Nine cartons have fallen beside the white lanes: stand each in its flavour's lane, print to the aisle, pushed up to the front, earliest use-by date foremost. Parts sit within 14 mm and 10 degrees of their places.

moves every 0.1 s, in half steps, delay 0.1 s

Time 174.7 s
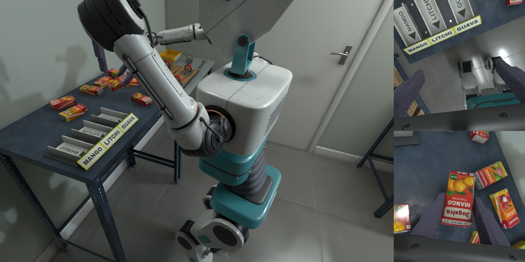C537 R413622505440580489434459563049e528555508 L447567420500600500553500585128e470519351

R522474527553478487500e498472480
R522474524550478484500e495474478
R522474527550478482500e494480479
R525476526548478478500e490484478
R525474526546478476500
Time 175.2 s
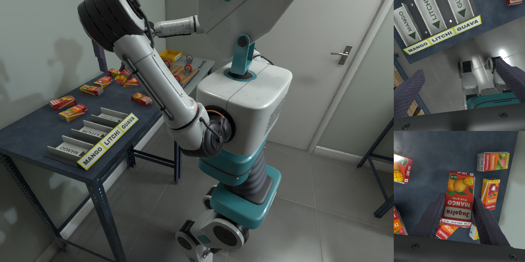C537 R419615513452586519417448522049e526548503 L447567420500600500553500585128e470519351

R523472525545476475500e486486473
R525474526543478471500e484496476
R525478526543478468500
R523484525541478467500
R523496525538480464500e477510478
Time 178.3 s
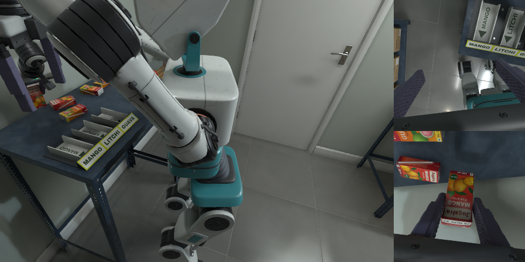C537 R346613442450577540438500422049e436551465 L418567365500600500497500600128e476519321

B471499524
R507494495 L507498495 B460499535
B450498544
R503496497 B443497549
B440497552
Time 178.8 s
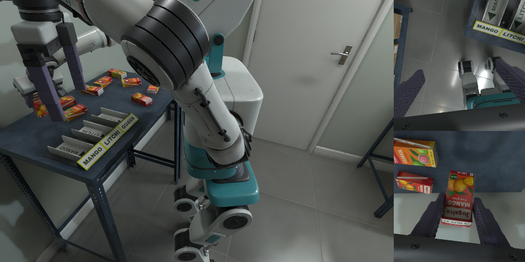C537 R364613422445577533448500414049e452551455 L444567355500600500484500599128e512519318

B441497552
B444497549
B450498544
B459499536
B470499526
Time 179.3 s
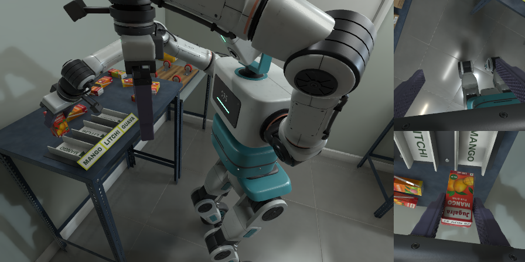C537 R395612397440576523465500406049e474551446 L487566346500600500466500594128e558519322

R496502502 B483499515
R495504503 L493502502
hold
R497502500 L497502500
L503500500
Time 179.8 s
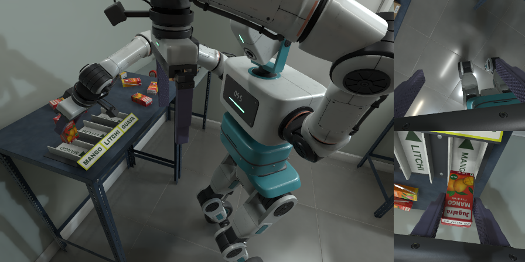C537 R401613393439577520469500405049e477551445 L494567345500600500463500593128e564519323

hold
hold
hold
R490508502
R483518504500498500500
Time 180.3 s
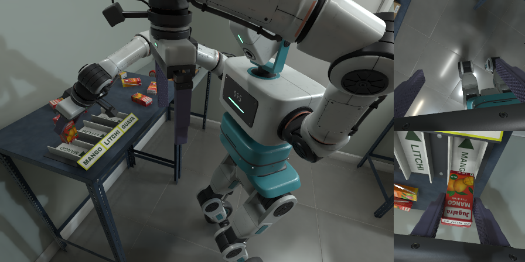C537 R401613393439577520469500405049e477551445 L495567345500600500463500593128e564519323

R482522506
R483518504
R487522502
R493530502
R495534503
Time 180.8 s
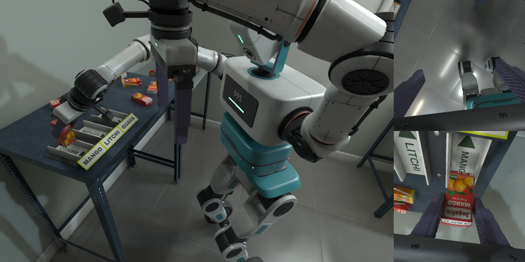C537 R397619394439577520469500405049e475556445 L495567345500600500463500593128e564519323

R494534500
R494528500
R496518502
R499512502
R500506500500500500524
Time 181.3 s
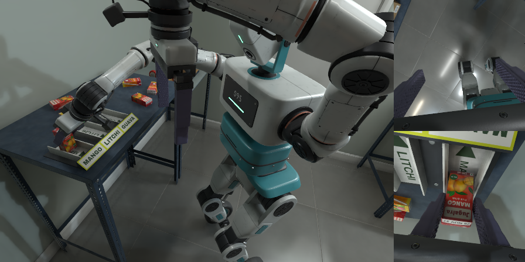C537 R395627395439577520469500405049e474559445 L495567345500600500463500593128e564519323

hold
hold
hold
hold
hold
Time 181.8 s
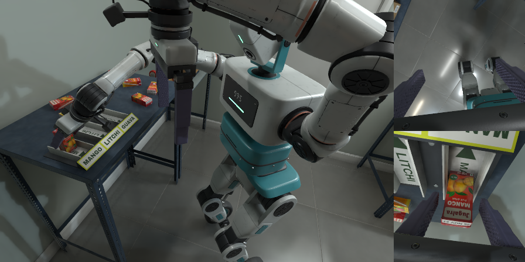C537 R395628395439577520469500405073e474559445 L495567345500600500463500593128e564519323

hold
hold
R503478500
R504450501
R507424511500500497500
R508412528498502496500
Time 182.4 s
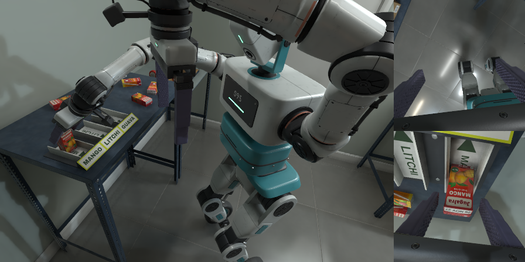C537 R396618395439577520470500405073e475555446 L495567345500600500463500593128e564519323

R510436563496506492500
R514472595495508488500
R521504609493510486500
R528522610493510486500
R536528606495508488500
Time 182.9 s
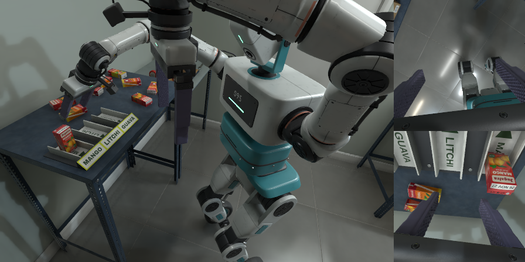C537 R401611420449584519463498407073e474547471 L495567345500600500463500593128e564519323

R540528604496508489500
R547526602496508489500
R553526602496508489500e519520605
R557524600496508489500e522534605
R558522599498508490500
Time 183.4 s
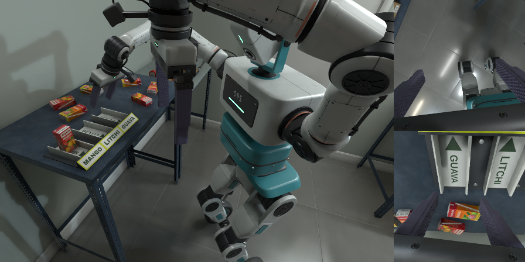C537 R415618448458589518457498410073e479550502 L495567345500600500463500593128e564519323

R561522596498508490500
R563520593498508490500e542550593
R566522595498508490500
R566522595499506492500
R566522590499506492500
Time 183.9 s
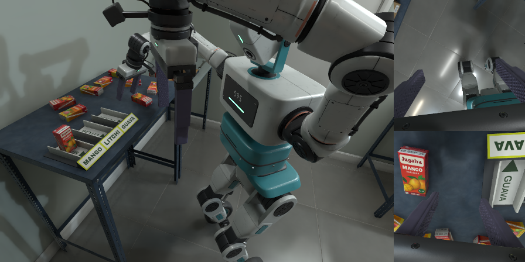C537 R433624475466592517451498413073e493565528 L495567345500600500463500593128e564519323

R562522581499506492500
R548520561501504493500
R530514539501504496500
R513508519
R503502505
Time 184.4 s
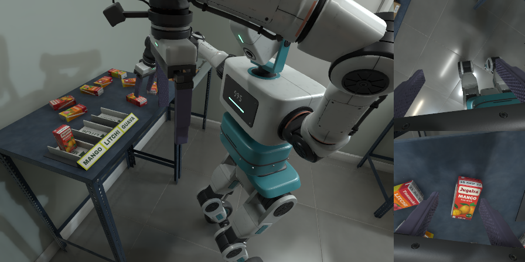C537 R444628489470594517448499415073e505578539 L495567345500600500463500593128e564519323

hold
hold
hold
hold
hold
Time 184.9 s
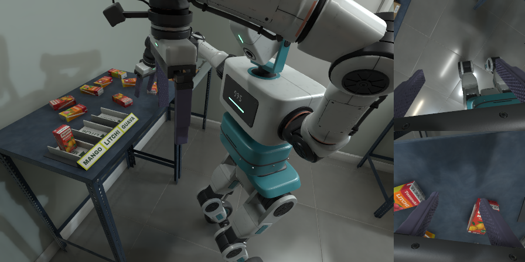C537 R444628489471594518448500415073e504577539 L495567345500600500463500593128e564519323

R484500497500502500500
R465498494500504500500
R447496489500504500500
R434494486500506500500
R428494486500508500500e458456460
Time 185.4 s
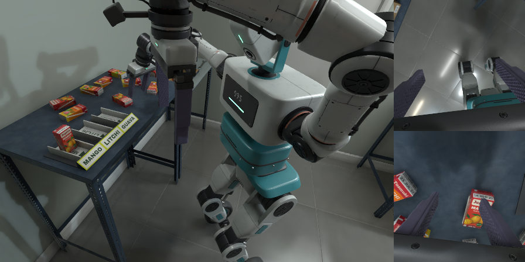C537 R433628487472594519445500417073e497571533 L495567345500600500463500593128e564519323

R431496486499506502500e461464459
R449502489500504503500
R468510494
R486508498
R496502499
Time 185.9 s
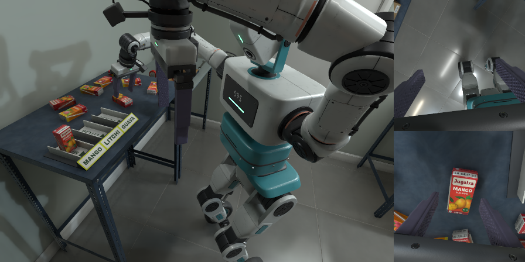C537 R421629484472594520442500419073e490565526 L495567345500600500463500593128e564519323

hold
hold
R500518500500502500500
R500536500
R502542501
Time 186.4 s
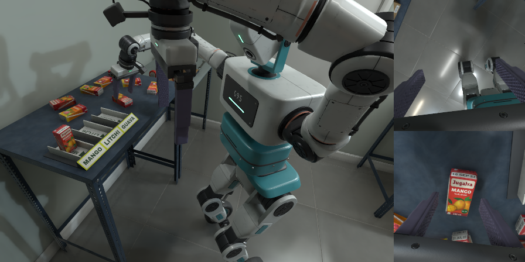C537 R421631484472594520441500419073e490566526 L495567345500600500463500593128e564519323

R503538500
R500530500e497520503
R498522499e497520503
R500514500
R500506500500500500474
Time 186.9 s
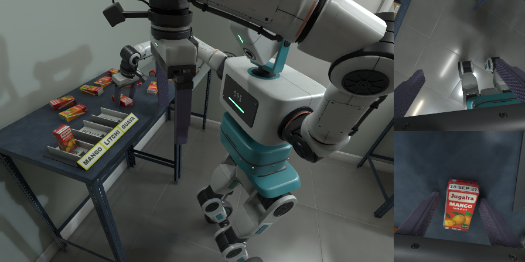C537 R421640484472594521441500419073e489570526 L495567345500600500463500593128e564519323

hold
hold
hold
hold
hold
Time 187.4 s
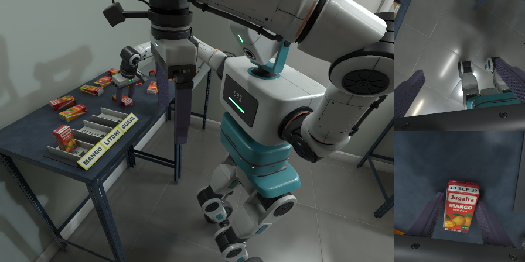C537 R421640484472594520441500419050e489571526 L495567345500600500463500593128e564519323

hold
hold
R500478497499500502500
R499454492497506503500
R496446473494522513500
R495450454490536521500
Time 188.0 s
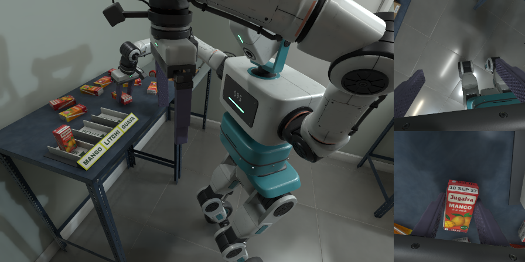C537 R420633481470593520435495424049e489569525 L495567345500600500463500593128e564519323

R492458441488542524500
R491466440485546527500
R492474441484546528500
R492476441481544529500e478476461
R493478440480544527500
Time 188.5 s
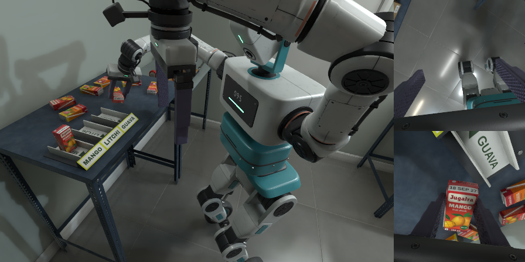C537 R418624465456587523414468460049e483562516 L495567345500600500463500593128e564519323

R492480441478544529500
R492482441477542530500
R492480441477540530500
R493480440475540529500
R493482440473540529500
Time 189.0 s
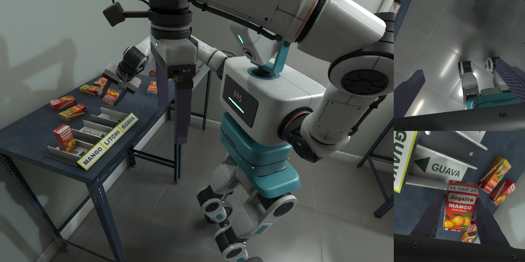C537 R416618448443578526420440505049e476558503 L495567345500600500463500593128e564519323

R492482441470538530500
R492480441470536530500
R493480440470536530500
R493480440469534531500
R492480441467534533500e489494438
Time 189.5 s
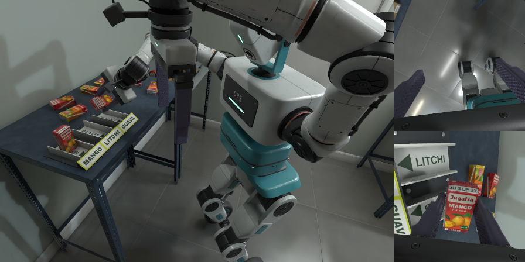C537 R414613432431567527449429548049e471558487 L495567345500600500463500593128e564519323

R493480440466532531500
R493480440464530530500
R493480440464530530500
R495480441463528532500
R493482440462526533500
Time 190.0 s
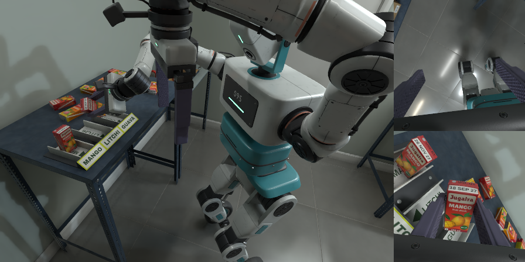C537 R412608415421555528489442581049e469559470 L495567345500600500463500593128e564519323

R492486441460524532500
R489492441461524530500
R485502443460522532500e509506434
R482510443460520532500e512508437
R480520446460518529500e509524440
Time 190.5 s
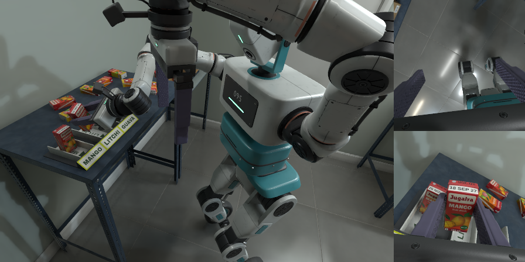C537 R409607398413541529522478595049e470563452 L495567345500600500463500593128e564519323

R478536455462514526500e508528447
R479540475477508518500e506524465
R484536491491502508500
R492520501
hold
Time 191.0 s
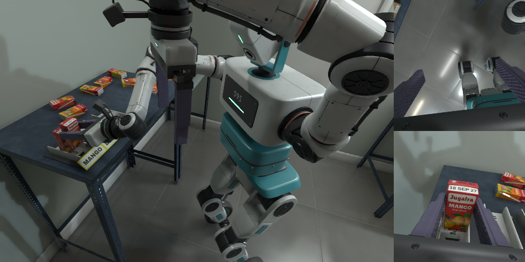C537 R404616392410534528530500595049e471569444 L495567345500600500463500593128e564519323

R502500501500500500500
hold
R500502500
R497514500
R493526502
R490534502
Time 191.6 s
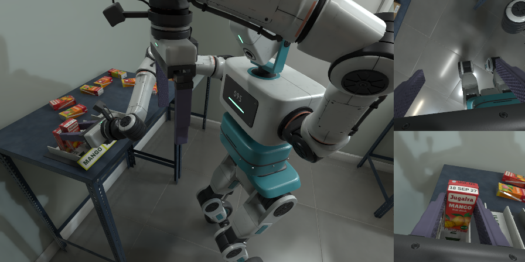C537 R404618392410534528530500595049e471571444 L495567345500600500463500593128e564519323

R493534502
R497528500498500499500
R497518500
R497512500
R499506502500500500524
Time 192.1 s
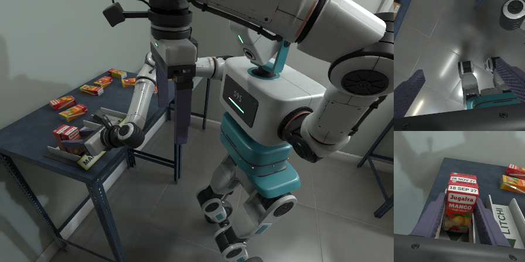C537 R402626393411535528530500595049e470575443 L495567345500600500463500593128e564519323

R500502500
hold
hold
hold
hold
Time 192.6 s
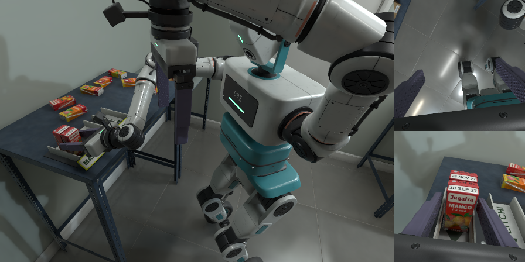C537 R402626393411535528530500595073e471575443 L495567345500600500463500593128e564519323

hold
hold
R500476500
R500448503
R496426520501500496500
R489418543503498490500
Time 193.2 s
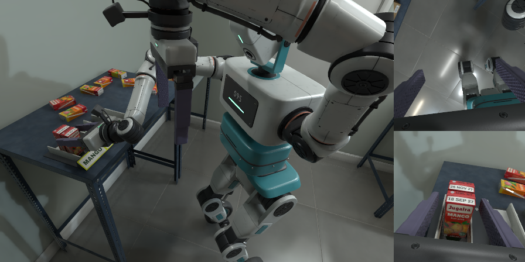C537 R402616394411536528530500595073e470569446 L495567345500600500463500593128e564519323

R482436574506496481500
R477466598506494474500
R477488611506492471500e496470617
R483500614506492471500e504478616
R487510615506492471500e511492611
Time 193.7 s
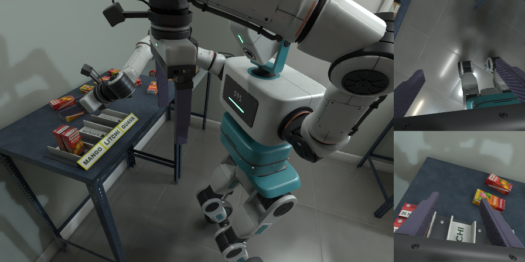C537 R396607421420554525522488597073e469559476 L495567345500600500463500593128e564519323

R490518614506492471500e516502608
R493520614505490473500e521508602
R498520614503490471500e528512600
R503520615503488471500e532516590
R505520615503488471500e537516583
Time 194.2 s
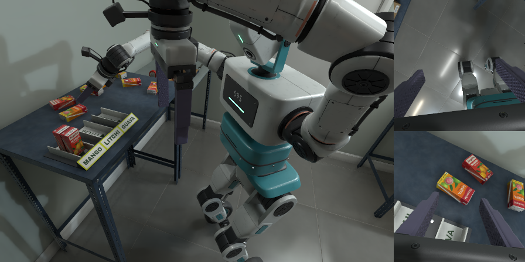C537 R395613453435573520508480598073e476561504 L495567345500600500463500593128e564519323

R508520614503488471500
R513520615502486473500
R515518615504486474500
R519518613502486473500
R524518612501486474500
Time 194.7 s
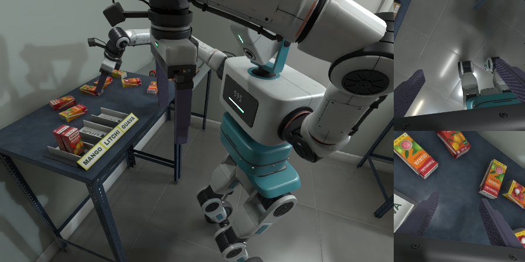C537 R399618485454588514489479597073e487568523 L495567345500600500463500593128e564519323

R527518614501486474500
R529516614501486474500
R532516611499484476500
R535516611499484476500
R539516612498486475500
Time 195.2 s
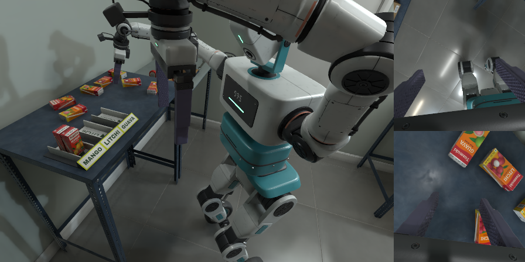C537 R407623516475596507470485594073e495574532 L495567345500600500463500593128e564519323

R542516609497486476500
R543516607498484477500e507496504
R544514606497484479500
R544510597496486481500
R535510574497490485500
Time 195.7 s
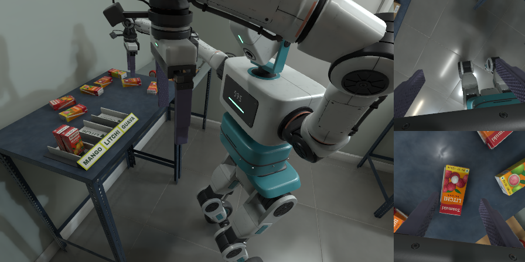C537 R419626545495600500455498589073e495573532 L495567345500600500463500593128e564519323

R521506546501492490500
R510502522502496494500
hold
R499500502
hold
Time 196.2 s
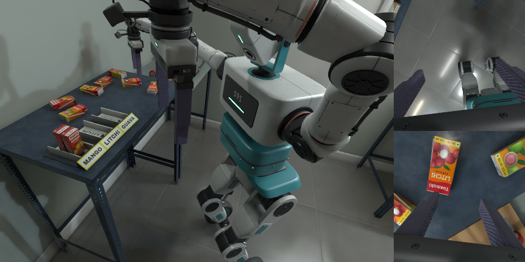C537 R422627552500600500452500588073e493573530 L495567345500600500463500593128e564519323

hold
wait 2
B504500504
B513500516
B526501533
R494502495 B539502548
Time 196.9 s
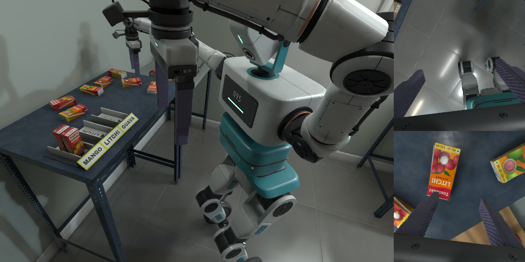C537 R415627546500600500450500586073e482573524 L495566342499600500460500592128e564519321

R494500492 L497502495 B548502558
R497500495 L498502496 B551503563
L501500498 B551503564
B547503559
B539502549
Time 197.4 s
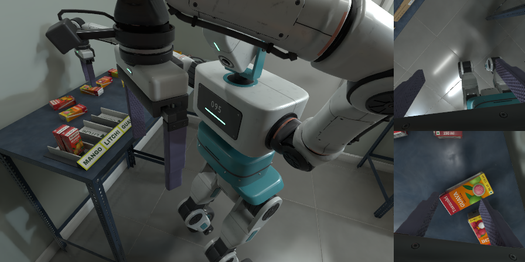C537 R366627491500600500431500572073e436573485 L491567312500600500440500580128e564519307

B528501536
R503498505 B515500519
L502498504
R504500508 L500498506
hold
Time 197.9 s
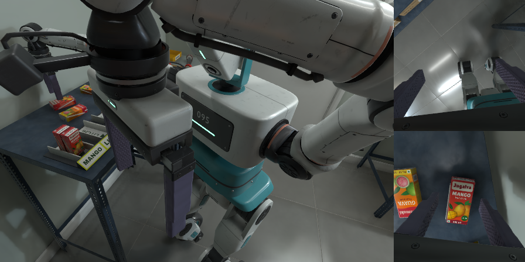C537 R351627468500600500425500566073e425573473 L491567300500600500433500574128e564520303

hold
hold
hold
hold
hold
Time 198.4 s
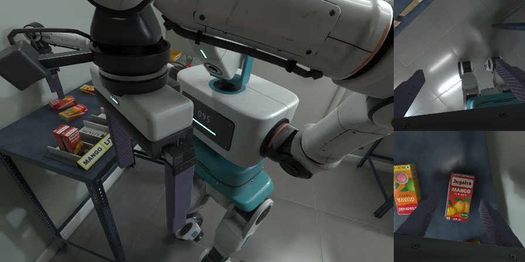C537 R352627469500600500425500566073e425573473 L491567300500600500433500574128e564519304

R500528497
R498554496
R497554497
R498540499
R501528498
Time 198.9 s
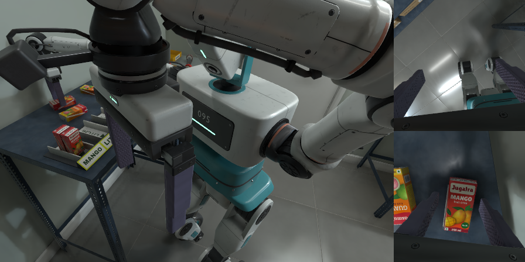C537 R351638468500600500425500566073e426576475 L491567300500600500433500574128e564519304

R500520500
R500514500
R500508500500498500474
hold
hold
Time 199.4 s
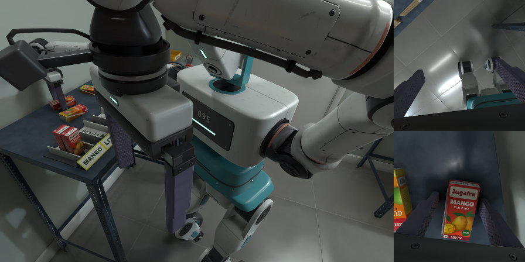C537 R351641468500600500424500565073e426577475 L491567300500600500433500574128e564519304

hold
hold
hold
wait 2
R500476500500502500500
R498452499503506500500
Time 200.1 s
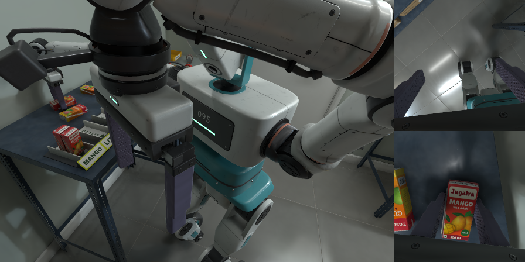C537 R351641468500600500424500565049e426577475 L491567300500600500433500574128e564519304

R493440489512522502500
R487440478520538504500
R485456474525546508500
R484472473527548515500
R482476475526546519500
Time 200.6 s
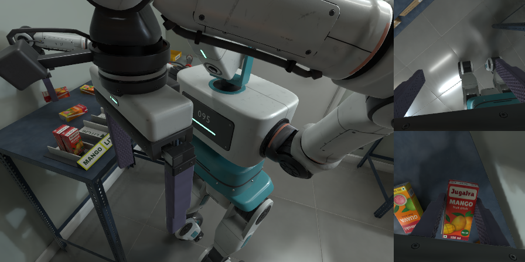C537 R348627464497599516448485584049e423571467 L491567300500600500433500574128e564519304

R481474473524546521500
R482472472523546525500
R480472470521544531500e493480471
R480470470520540535500
R482468469519540537500
